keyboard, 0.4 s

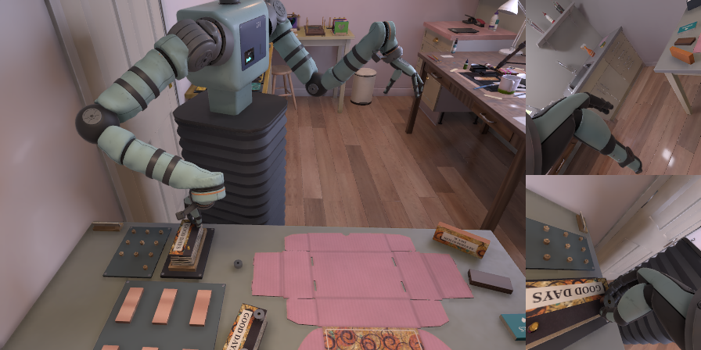R -204 620 680, 0 100 0, -55 0 83, 15, tips 12 25 104, 20 53 105, 5 53 105. L 457 403 1060, 0 100 0, -92 0 40, 81, tips 13 10 103, 18 -89 104, 3 -90 105. Base. Camera 1519, -1 57 82, 100 3 0

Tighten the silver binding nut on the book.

R> r1 e8 thumb -2 -16 5 index 1 9 3 middle 0 8 3
